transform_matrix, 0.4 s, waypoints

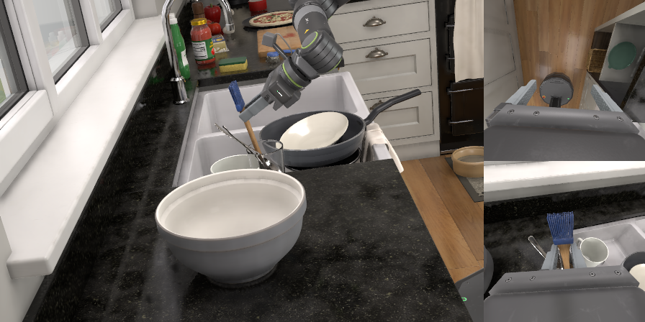R 311 -733 171, -22 -79 -57, -97 21 9, 25. L 596 -67 224, 0 0 -100, 0 -100 0, 110. Camera 1678 -660 641, -92 -7 -39, -1 99 -15
right matrix: -0.050 -0.975 -0.219 0.311 -0.573 0.207 -0.793 -0.733 0.818 0.086 -0.569 0.171; gripper: 0.025
left matrix: 1.000 0.002 -0.003 0.596 0.002 -1.000 0.001 -0.067 -0.003 -0.001 -1.000 0.224; gripper: 0.110

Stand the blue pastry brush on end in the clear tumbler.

right matrix: -0.048 -0.975 -0.218 0.310 -0.573 0.206 -0.793 -0.732 0.818 0.087 -0.569 0.152; gripper: 0.022
left matrix: 1.000 0.002 -0.002 0.596 0.002 -1.000 0.000 -0.068 -0.002 0.000 -1.000 0.225
